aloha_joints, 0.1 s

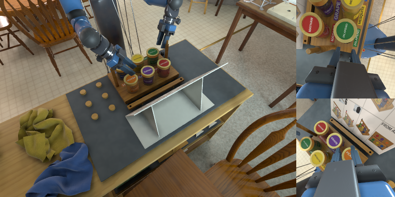R joints 3 -5 114 33 -86 -50, 482 -118 176, 38 53 -76, 79 -61 -3, 33. L joints 2 -15 121 25 -99 -86, 359 133 128, 10 -41 -91, -99 -2 -10, 35. Torso joints 777. Base. Camera 974 -312 723, -48 26 -84, 53 85 -4
[0.031, -0.268, 2.108, 0.428, -1.725, -1.509, 0.37, 0.060, -0.084, 1.992, 0.580, -1.499, -0.880, 0.35, 0.777, 0.000, 0.000, 0.000]

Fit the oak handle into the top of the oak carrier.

[0.149, -0.238, 1.958, 0.436, -1.658, -1.475, 0.37, 0.020, 0.106, 1.722, 0.596, -1.574, -1.073, 0.35, 0.777, 0.000, 0.000, 0.000]
